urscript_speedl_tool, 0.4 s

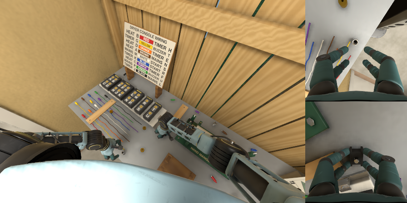R 73 795 255, -1 100 0, -89 -1 -46, 26, tips 19 -21 130, 19 22 131, -19 22 131, -19 -21 131. L -217 730 129, 17 99 -3, -16 0 -99, 34, tips 19 25 131, 19 -25 131, -19 -25 131, -19 25 131. Base. Camera 1617, 0 84 55, 100 0 0

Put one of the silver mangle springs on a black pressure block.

speedl(in_tool([0.000, 0.000, 0.000, 0.00, 0.00, 0.00]), a=5) # right
rq_move(229) # right
set_thumb([0.000, 0.000, 0.000]) # right
set_index([0.000, 0.000, 0.000]) # right
set_middle([0.000, 0.000, 0.000]) # right
set_ring([0.000, 0.000, 0.000]) # right
speedl(in_tool([0.038, -0.004, 0.039, -0.01, -1.06, 0.00]), a=5) # left
rq_move(178) # left
set_thumb([0.000, 0.000, 0.000]) # left
set_index([0.000, 0.000, 0.000]) # left
set_middle([0.000, 0.000, 0.000]) # left
set_ring([0.000, 0.000, 0.000]) # left
set_base([0.000, 0.000, 0.000])
